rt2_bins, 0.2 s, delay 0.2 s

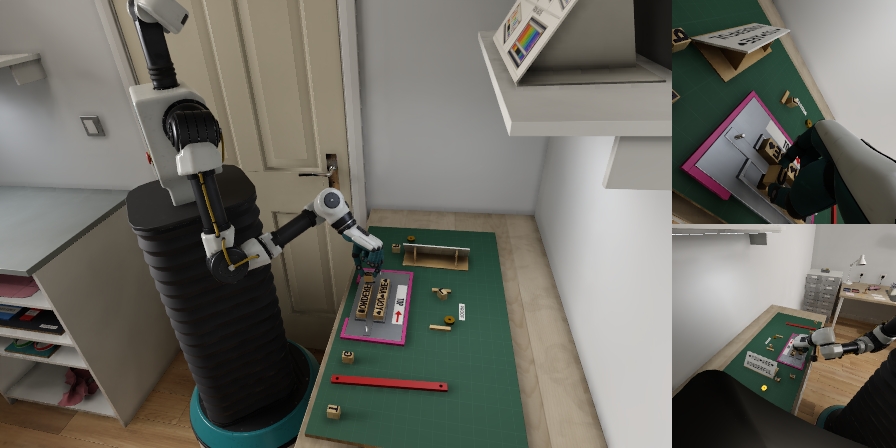R 337 -408 74, -21 -27 -94, 78 -63 1, 10, tips 16 29 124, 15 63 125, 7 45 62, -10 43 56, -22 42 51. Base. Camera -93 -1199 789, 34 78 -52, 89 -45 -9

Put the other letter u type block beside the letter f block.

0 129 128 127 128 128 128 255 128 128 128 128 128 128 128 128 128 128 128 128 128 128 128 128 128 128
